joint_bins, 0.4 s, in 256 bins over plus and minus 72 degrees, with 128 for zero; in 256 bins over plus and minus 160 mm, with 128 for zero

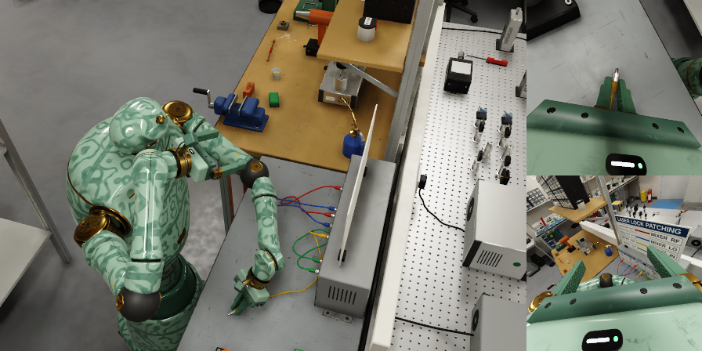R joints 116 39 -42 118 -113 86 19, 367 -46 565, 54 79 -29, 81 -58 -8, 110. L joints 83 -9 -97 57 -88 78 -95, 410 -175 16, -37 -42 -83, -76 65 1, 12. Torso joints 347. Base. Camera 752 -866 1475, -22 63 -75, 95 32 -1

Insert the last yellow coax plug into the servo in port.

128 128 128 128 128 128 128 255 133 142 131 155 122 114 169 0 128 128 128 128
